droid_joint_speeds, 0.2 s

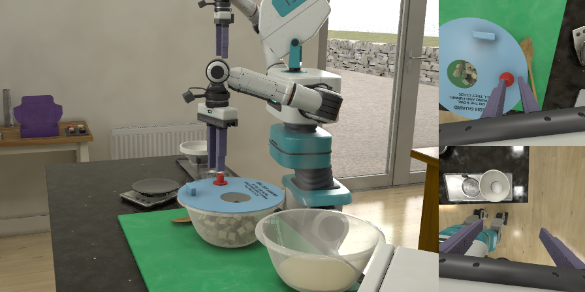R joints -7 143 51 89 149 -114 41, 300 -250 435, 0 0 -100, 0 -100 0, 128. L joints 121 72 -103 83 -83 107 35, 435 498 187, 1 0 -100, 42 -91 0, 28. Torso joints 388. Base. Camera 653 1884 590, -16 -96 -24, -99 16 1

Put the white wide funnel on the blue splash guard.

[0.00, 0.00, 0.00, 0.00, 0.00, 0.00, 0.00, 0.00, 0.07, -0.42, -0.19, -0.07, 0.23, -0.16, 0.28, 0.78, 0.000, 0.000, 0.000, 0.00]
